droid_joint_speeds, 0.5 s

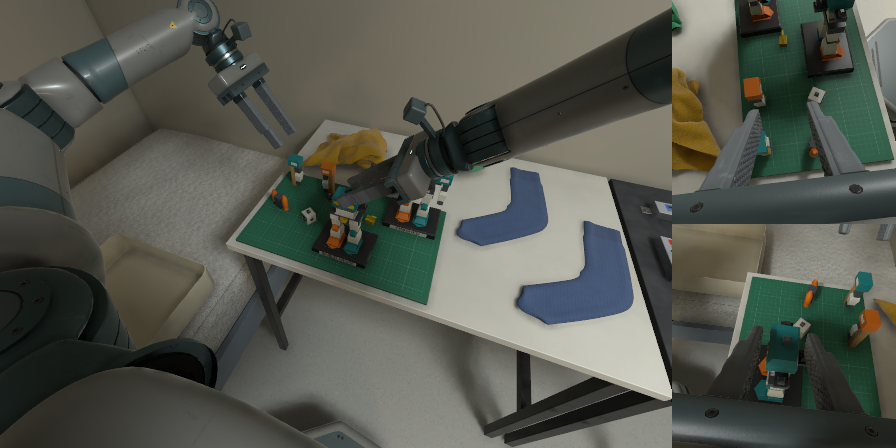R joints 125 -5 -138 101 -129 -19 60, 512 236 182, -9 75 -66, 99 13 0, 47. L joints 77 72 -66 86 -62 88 -67, 587 449 197, 8 -58 -81, -99 -14 0, 50. Torso joints 613. Camera 123 43 576, 57 33 -75, 50 -87 0

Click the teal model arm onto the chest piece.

[0.17, 0.44, 0.03, 0.56, -0.05, 0.17, -0.14, 0.64, -0.21, -0.19, 0.05, -0.65, 0.27, 0.03, -0.53, 0.61, 0.000]
